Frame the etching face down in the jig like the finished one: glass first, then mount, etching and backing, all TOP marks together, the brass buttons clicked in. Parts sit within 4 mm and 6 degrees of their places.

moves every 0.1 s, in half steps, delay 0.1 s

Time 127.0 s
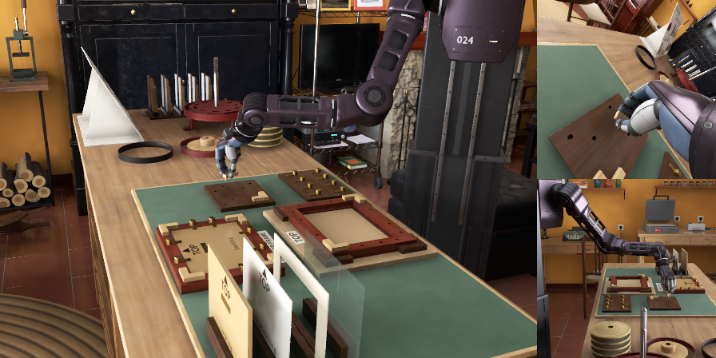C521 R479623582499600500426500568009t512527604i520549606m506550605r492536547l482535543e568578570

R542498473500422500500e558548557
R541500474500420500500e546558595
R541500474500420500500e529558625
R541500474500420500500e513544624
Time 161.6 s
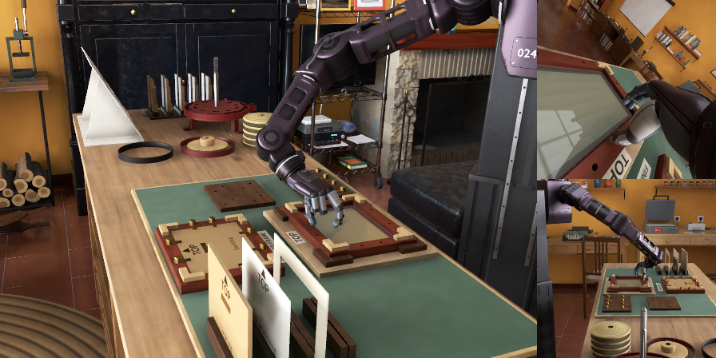C521 R532627522522596481572471437050t513508605i520571605m505570605r492534555l482533550e540550578

R494500494
R494496494t498501500
Rt497500500
Rt498499500
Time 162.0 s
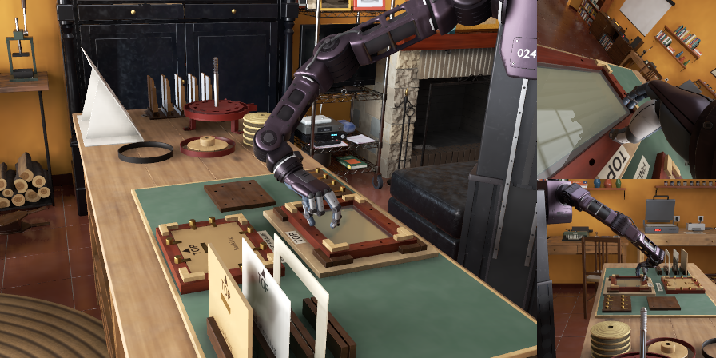C521 R530627521522596481572471437048t514509604i520571605m505570605r492534555l482533550e540550576

Rt499499500
hold
Rt500499500
R501492498500502500500
R501482496
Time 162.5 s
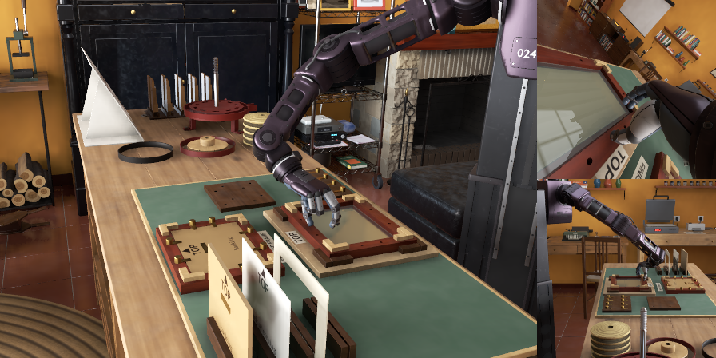C521 R530626521522596481572470437049t512508604i520571605m505570605r492534555l482533550e540550577

R498474493502508501500t500512500i500488500m500488500
R492470487501518503500
R480468480503534503500t500511500i500488500m500488500
R470466472505548504500i500495500
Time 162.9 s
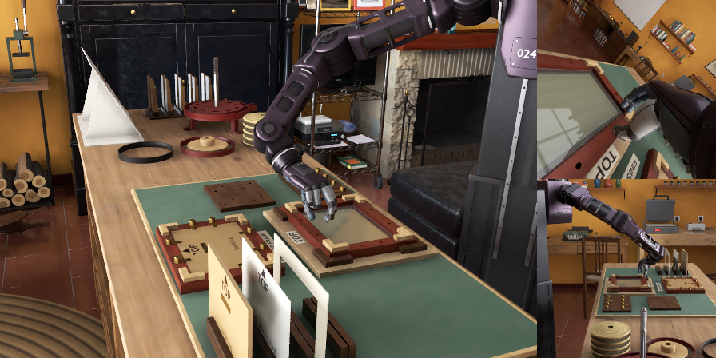C521 R528621519518596479564472428027t512519605i520559605m505559605r492534555l482533550e538546581

R460464464507562505500t500503500i500495500m500496500
R457464461509572505500t500504500
R456466463509576503500t500503499m500498499
R458468464509578503500t501508498i500496499m500495498r500500499l500500499
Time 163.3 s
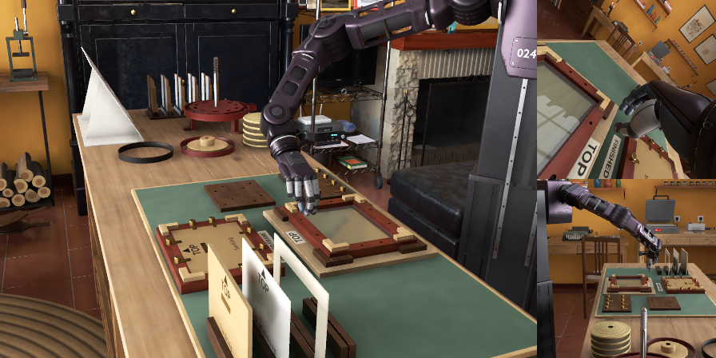C521 R519614512506598480525479406019t513523604i520554605m505555605r492534555l482533550e537538587

R465474468508566503500t500503499i500498499m500498499r500500501l501500500
R478482477504544501500t501506498i500497499m500497499r500500499l500500499
R488488485502526501500t500497501i500502501m500502501r500500501l500500501
R493492491503520499500
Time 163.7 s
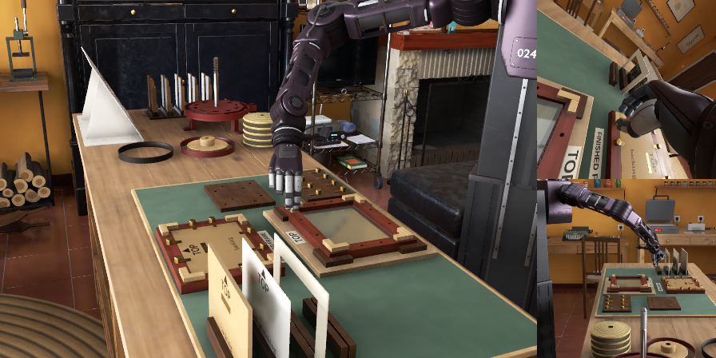C521 R513611507499599483492483402011t513528603i520552605m505552604r492534555l482533550e536533586

R493492491503518499500
R495494490504518499500
R498492489503516499500
R503492486501514496500e496488492
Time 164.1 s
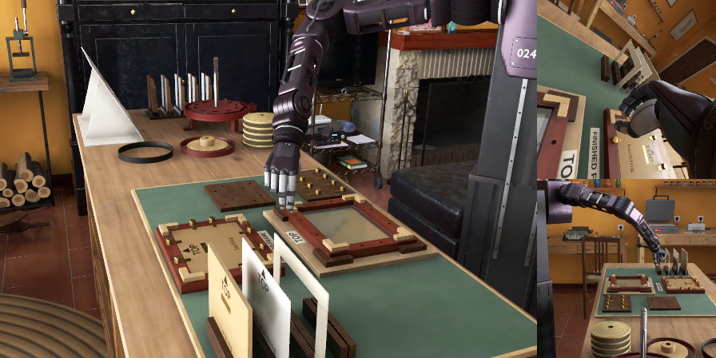C521 R511609505497599485480485403017t513525604i520554606m505554605r492534556l482533551e534528583

R497492490503518499500e504516506
R485488488506532500500e509528512
R471482485506548500500
R468478476506556500500
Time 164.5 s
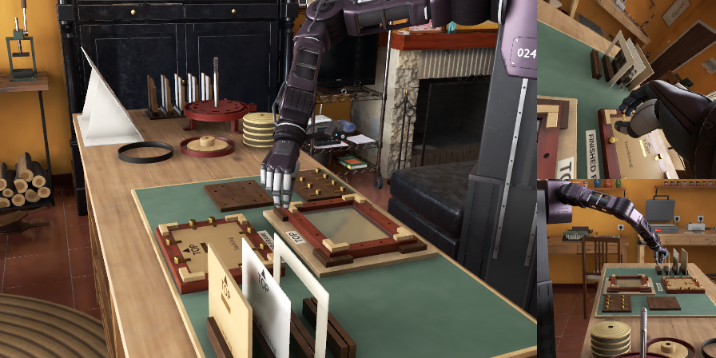C521 R508607503496599489461488409017t513524604i520554606m505554605r492534556l482533551e535532584

R465474468507564498500
R460472464508572496500
R455470460506578494500
R453470460506576494500
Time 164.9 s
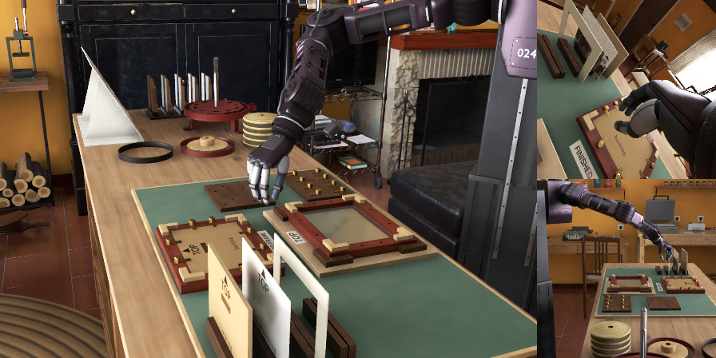C521 R500602497495600496423494436017t513524604i520554606m505554605r492534556l482533551e535537576

R451472459505570493500
R453478460505562493500
R460492464504548495500
R468504471501536496500
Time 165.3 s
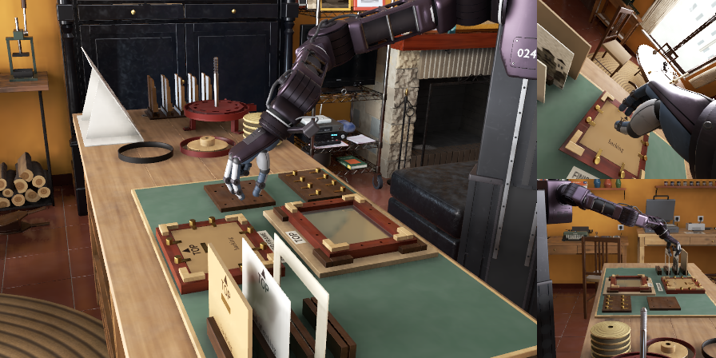C521 R490598489500600500404500474017t513524604i520554606m505554605r492534556l482533551e535542559

R483508483501520498500
hold
hold
R504498501499500502500
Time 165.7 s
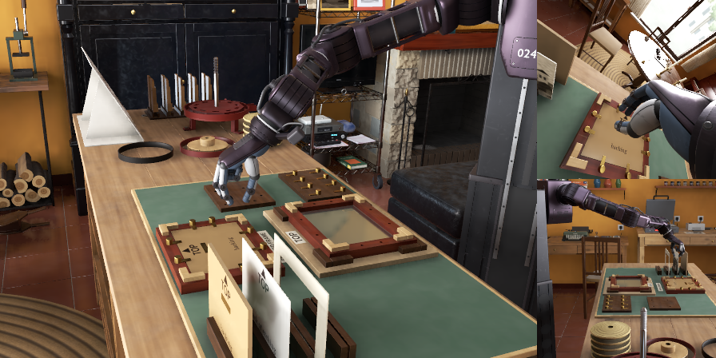C521 R488600487501600500402501482017t513524604i520554606m505554605r492534556l482533551e537543554

R502498501
hold
B503503504
B510512516
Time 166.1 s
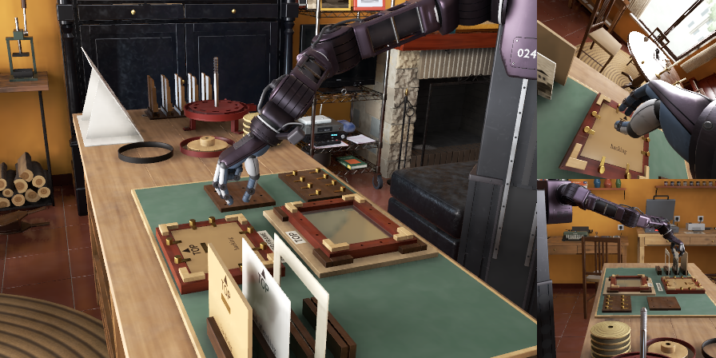C521 R488600487500600500402500482017t513524604i520554606m505554605r492534556l482533551e537543553

B518523529
B521527534
B517521527
B509511514
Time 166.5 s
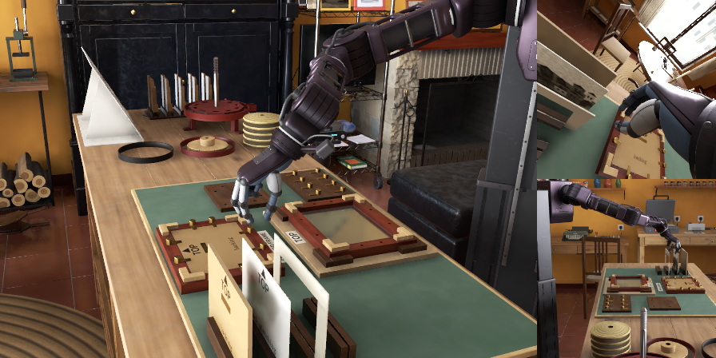C521 R501600459500600501403500474017t513524604i520554606m505554605r492534556l482533551e543543532

B509509513
B517515522
B524520531
B523519529
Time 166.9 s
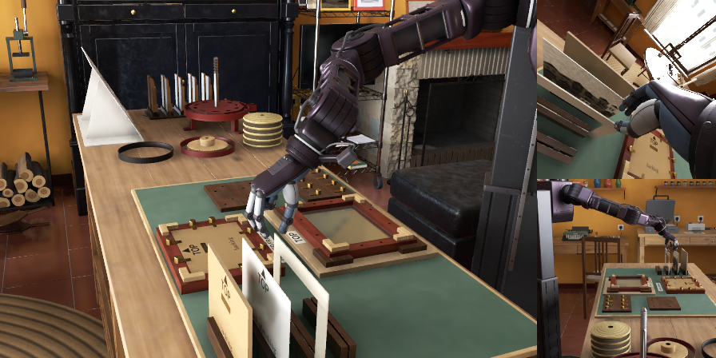C521 R507599446501600499405500468017t513524604i520554606m505554605r492534556l482533551e547543517

B513511516
hold
hold
hold
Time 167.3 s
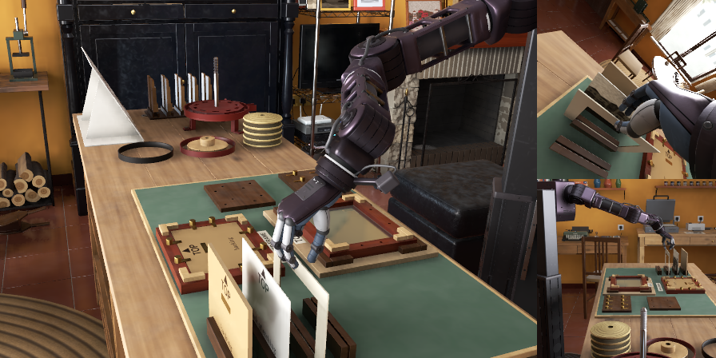C521 R512599436500600500406500466017t513524604i520554606m505554605r492534556l482533551e548542510

hold
hold
hold
hold
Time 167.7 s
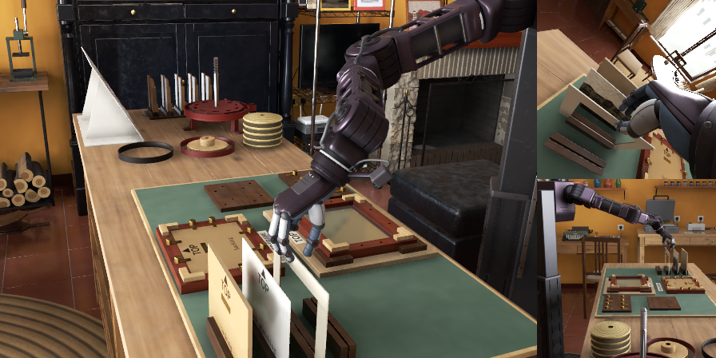C521 R512600435500600500406500465017t513524604i520554606m505554605r492534556l482533551e549543510

hold
hold
hold
R506498500
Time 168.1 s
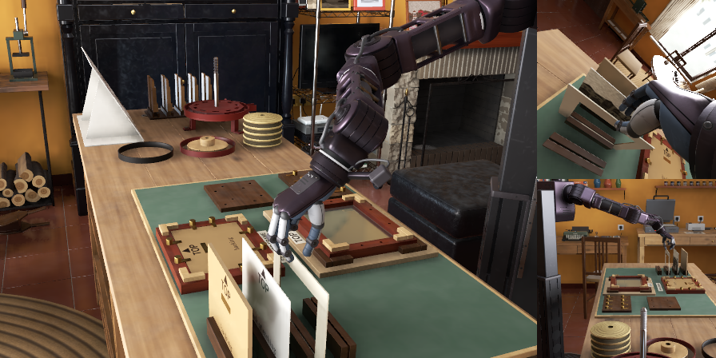C521 R512600436500600500406500466017t513524604i520554606m505554605r492534556l482533551e549543510

R508498501
hold
hold
hold
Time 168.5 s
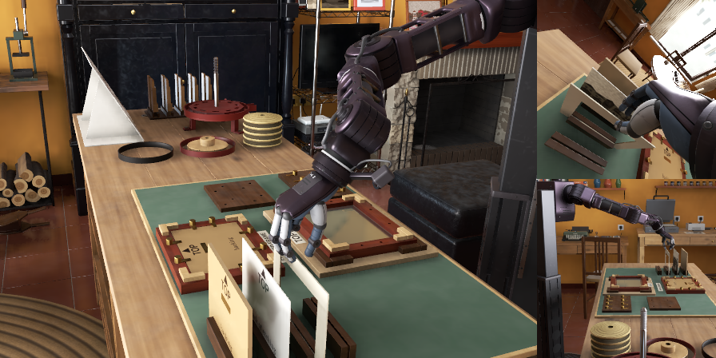C521 R513600436500600500406500466017t513524604i520554606m505554605r492534556l482533551e549543510

R504498501
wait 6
R503498503
hold
hold
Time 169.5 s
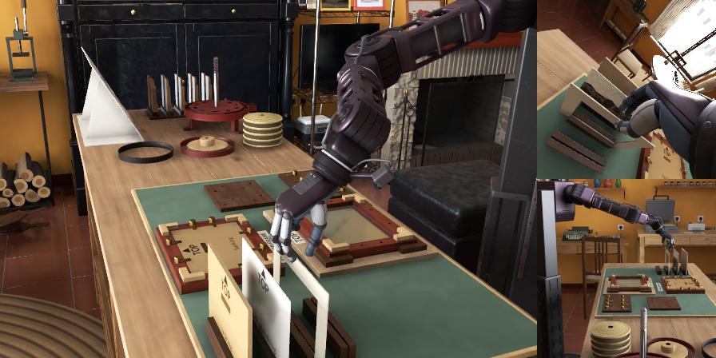C521 R513600436500600500406500466017t513524604i520554606m505554605r492534556l482533551e548543511

hold
R502510501
R501520503
R501530503
R501530503
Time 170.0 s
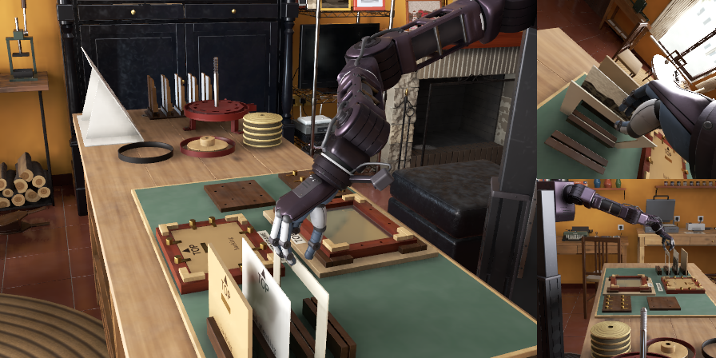C521 R513602436500600500406500465017t513524604i520554606m505554605r492534556l482533551e549544510

R501524503
R502516501
hold
hold
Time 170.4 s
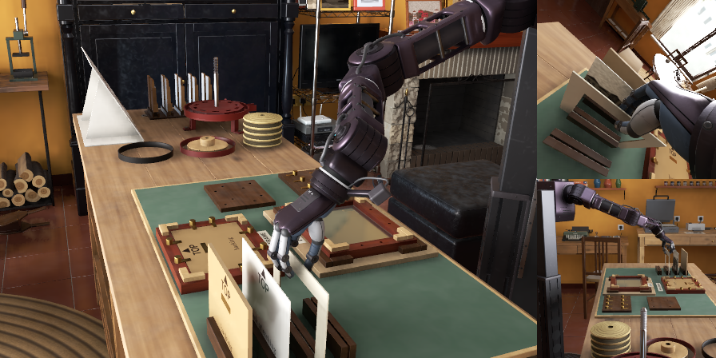C521 R512607436500600500406500465017t513524604i520554606m505554605r492534556l482533551e550546509

hold
Rt500505500i500494500m500496500
hold
Ri500494499m500495500
Rt500504500i500494499m500495500
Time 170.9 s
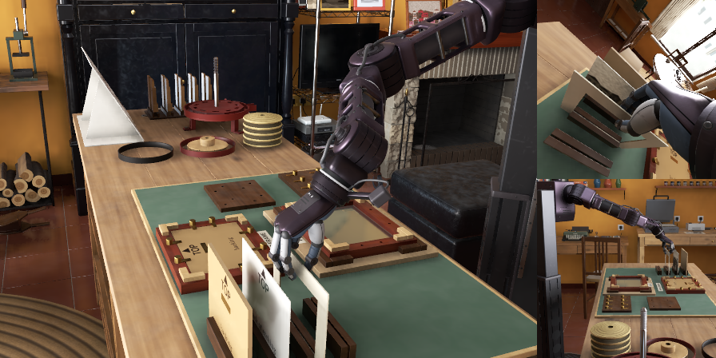C521 R512607436500600500406500466008t513529604i520548605m505550605r492534556l482533551e550546509

Rt500504500i500495500m500495500
Ri500496500m500495500
Rt499504500i500497500m500495500
Rt500502499m500499499l500500499
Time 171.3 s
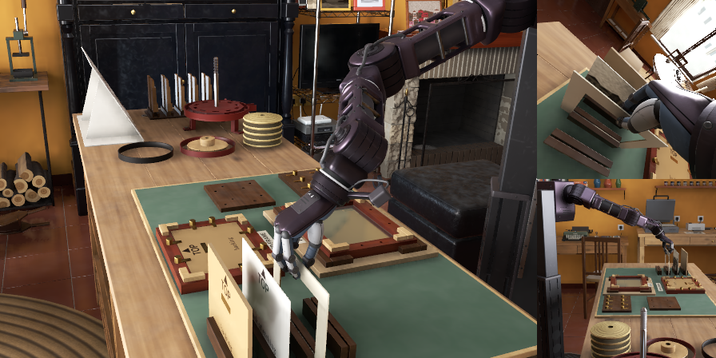C521 R512607436500600500406500466000t513531605i520544606m505545605r492534556l482533551e550546509

R504500501t501508497i499496498m500498498r500500498l500500498
Rt501514495i498494497m499496497l501500498
Rt501515494i498493497m499495497r500500497l501500498
Rm499494497l501500498
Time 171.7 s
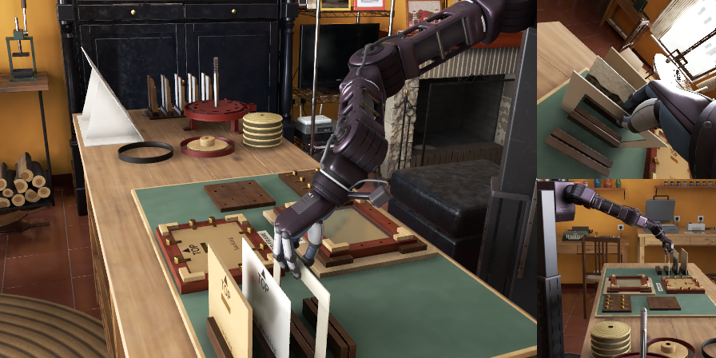C521 R513607436500600500406500466000t513534604i520543605m505544604r492534553l483533548e550546509

Ri498492497r500500498
Rr500500498l500500498
Rr500500498l500500498
hold
Rt502513495r500500498l500501498
hold
R502494501
R502488501m500495498r500501498l500501499
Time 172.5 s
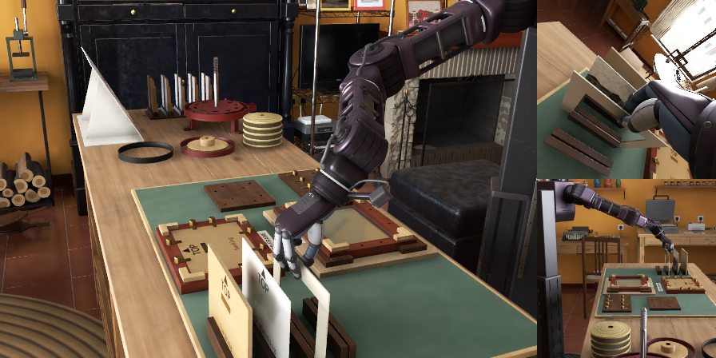C521 R513607436500600500406500466000t513533604i520543605m504544604r492534549l482534544e550546509

R502480501
R504476501
R504474501
R501472503
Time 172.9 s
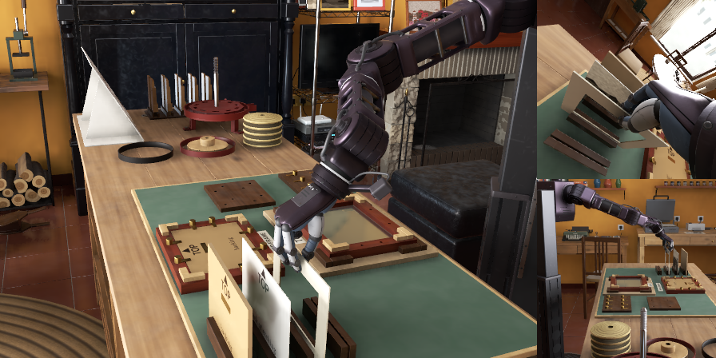C521 R513603436500600500406500466000t513533604i520543605m505544605r492534548l482535543e549544510

R502470501
R502468501r500501499l500501499
R504468501
R507468505500498500500
